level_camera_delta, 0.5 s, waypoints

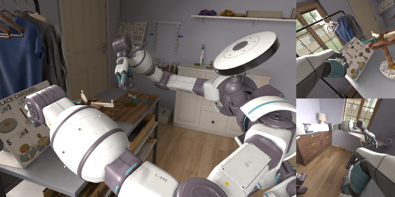R -78 366 1025, 31 94 -14, -32 -4 -95, 15, tips 24 33 133, 25 84 135, 9 54 93. L -366 404 667, -24 94 24, 65 33 -68, 0, tips 45 -96 117, 40 -136 150, 7 -49 81. Base. Camera 1469, 1 37 93, 100 -4 0

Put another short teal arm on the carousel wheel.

R593530677495549490501t500499500i500500500m500500500 L500500500500500500500t500500500i500500500m500500500 B500500500
